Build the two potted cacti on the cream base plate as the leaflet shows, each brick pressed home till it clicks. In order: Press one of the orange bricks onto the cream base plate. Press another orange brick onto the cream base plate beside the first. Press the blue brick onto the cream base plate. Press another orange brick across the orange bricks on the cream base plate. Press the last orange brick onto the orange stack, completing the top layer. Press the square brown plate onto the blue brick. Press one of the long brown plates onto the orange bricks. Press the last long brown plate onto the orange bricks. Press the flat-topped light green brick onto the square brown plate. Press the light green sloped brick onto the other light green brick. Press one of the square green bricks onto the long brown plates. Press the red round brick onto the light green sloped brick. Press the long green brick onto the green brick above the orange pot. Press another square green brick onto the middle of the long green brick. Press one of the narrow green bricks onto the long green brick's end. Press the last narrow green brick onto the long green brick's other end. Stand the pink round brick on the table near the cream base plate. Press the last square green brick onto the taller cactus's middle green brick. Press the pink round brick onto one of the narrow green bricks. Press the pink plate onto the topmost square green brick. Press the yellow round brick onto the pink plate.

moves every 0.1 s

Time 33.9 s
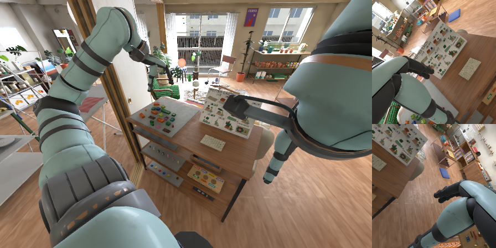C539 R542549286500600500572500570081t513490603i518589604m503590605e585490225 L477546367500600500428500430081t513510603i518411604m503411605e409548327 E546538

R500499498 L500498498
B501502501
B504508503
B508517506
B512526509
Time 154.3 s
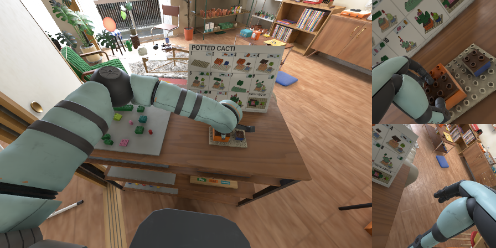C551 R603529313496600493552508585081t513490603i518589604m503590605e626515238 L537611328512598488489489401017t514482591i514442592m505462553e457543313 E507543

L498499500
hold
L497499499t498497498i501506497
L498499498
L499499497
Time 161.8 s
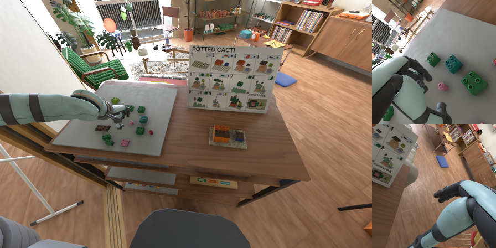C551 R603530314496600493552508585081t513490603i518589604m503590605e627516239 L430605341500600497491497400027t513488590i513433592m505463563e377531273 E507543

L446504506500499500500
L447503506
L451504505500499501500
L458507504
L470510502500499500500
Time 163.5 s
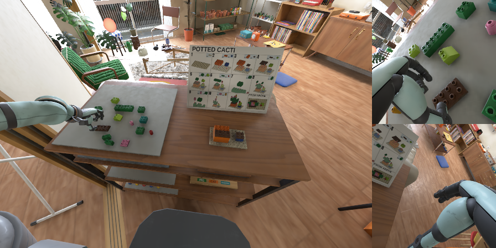C551 R603530314496600493552508585081t513490603i518589604m503590605e627516239 L398614345500600497493497400027t513488590i513433592m505463563e373531263 E507543

L500508498e503500507
L500516498e503504510
L501516499
L500512499
L500509499
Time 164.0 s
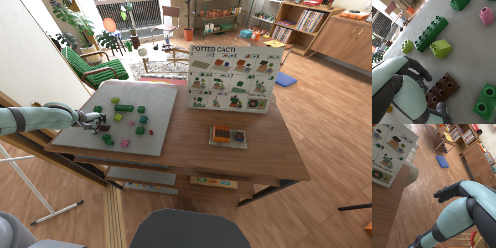C551 R603530314496600493552508585081t513490603i518589604m503590605e627516239 L398621344500600496493496400027t513488590i513433592m505463563e374533266 E507543

L500506499
L500502499
Li500499500
hold
hold
Lt501496500i501504501
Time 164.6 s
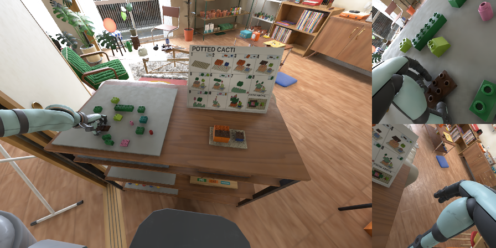C551 R603530314496600493552508585081t513490603i518589604m503590605e627516239 L397622345500600497493497400027t513488590i513434590m505463563e374534267 E507543

Li500504501
Li500504501
Lt500497500i500504501
Li501504501
Li500504501
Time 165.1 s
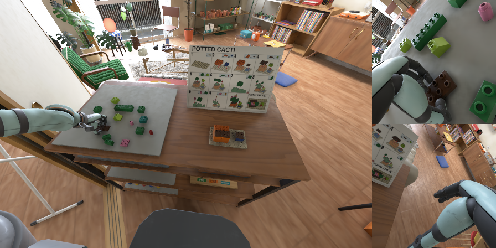C551 R603530314496600493552508585081t513490603i518589604m503590605e627516239 L397622345500600497493497400019t514483590i514439591m505463563e374534267 E507543

Lt500498500i500505500
Lt500498500i500505500
Lt500499500i500500501
Lt500498500i500501500m500500499
Lt500496499i500503499m500500497
hold
L500498499t501495499i501505499m500500497
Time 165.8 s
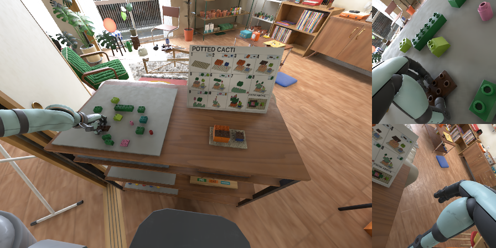C551 R603530314496600493552508585081t513490603i518589604m503590605e627516239 L397622344500600497493497400017t513481590i514441591m505463560e374534267 E507543

L500494499m500500497
L500489499
L500483498m500500497
L502477498
L505471499
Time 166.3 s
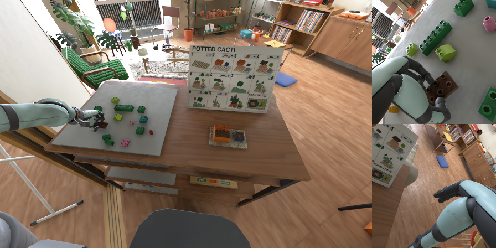C551 R603530314496600493552508585081t513490603i518589604m503590605e627516239 L398614344500600497493497400016t514481591i514442591m506463556e373531264 E507543

L514468499499500500500m500500498
L526468498499500499500
L539474497499501499500
L549484497499501499500m500500498
L554493497499501499500
